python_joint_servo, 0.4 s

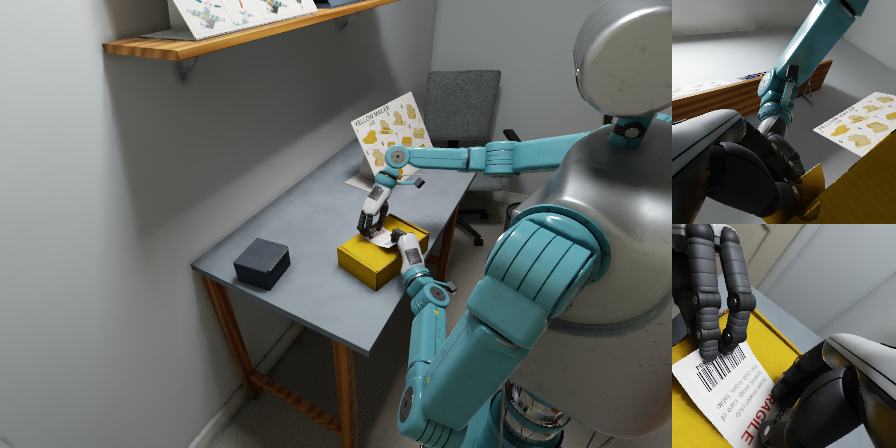R joints 67 11 -62 62 83 -69 -52, 531 2 88, 0 1 -100, 0 100 1, 25, tips 15 27 124, 21 66 125, 4 66 125. L joints 11 25 -57 104 -97 -32 113, 444 0 96, 79 -42 -45, -40 21 -89, 0, tips 16 -40 124, 21 -52 126, 4 -51 124. Torso joints 337. Base. Camera -21 625 734, 61 -53 -60, -68 -73 -5
right.servo_j([1.161, 0.198, -1.081, 1.087, 1.452, -1.202, -0.908])
right.gripper.move(0.025)
right.move_thumb(0.015, 0.027, 0.124)
right.move_index(0.021, 0.066, 0.125)
right.move_middle(0.004, 0.066, 0.125)
left.servo_j([0.198, 0.428, -0.988, 1.820, -1.699, -0.561, 1.979])
left.gripper.move(0.000)
left.move_thumb(0.016, -0.040, 0.124)
left.move_index(0.021, -0.052, 0.126)
left.move_middle(0.004, -0.051, 0.124)
torso.move(0.337)
base.move(0.000, 0.000, 0.000)

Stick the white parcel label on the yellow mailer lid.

right.servo_j([1.153, 0.196, -1.087, 1.075, 1.447, -1.197, -0.916])
right.gripper.move(0.026)
right.move_index(0.021, 0.068, 0.126)
right.move_middle(0.004, 0.068, 0.126)
left.servo_j([0.174, 0.446, -0.982, 1.861, -1.687, -0.560, 1.952])
left.move_thumb(0.015, -0.040, 0.124)
left.move_middle(0.005, -0.052, 0.124)
